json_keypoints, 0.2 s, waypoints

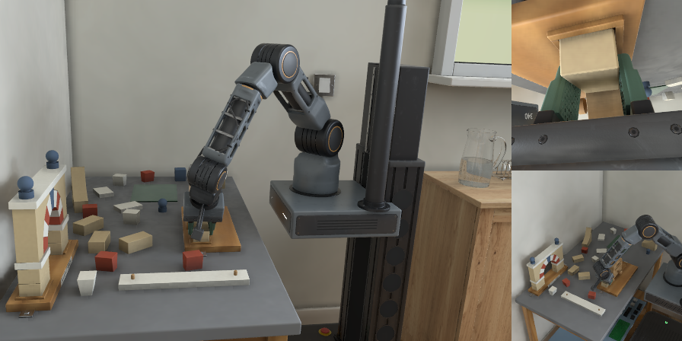R 422 202 50, 4 -49 -87, 100 0 4, 40. Base. Camera 503 1376 510, -18 -95 -25, -98 17 5
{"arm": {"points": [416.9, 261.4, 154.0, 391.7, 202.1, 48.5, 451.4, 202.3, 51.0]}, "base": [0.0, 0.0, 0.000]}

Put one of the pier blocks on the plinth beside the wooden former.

{"arm": {"points": [422.1, 261.8, 151.5, 385.8, 202.1, 47.2, 459.6, 202.4, 47.4]}, "base": [-0.1, 0.0, 0.000]}
